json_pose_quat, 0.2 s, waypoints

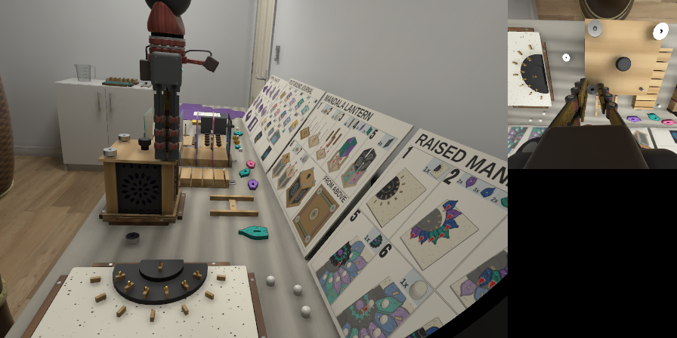R 577 88 163, 0 0 -100, -41 91 0, 22. Base. Camera 868 -489 359, -18 92 -34, 97 22 9
{"arm": {"position": [0.577, 0.088, 0.163], "rotation": [0.000, 0.211, -0.978, 0.001], "gripper": 0.022}, "base": [0.000, 0.000, 0.000]}

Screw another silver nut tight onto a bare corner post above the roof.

{"arm": {"position": [0.577, 0.088, 0.162], "rotation": [0.001, 0.204, -0.979, 0.001], "gripper": 0.037}}
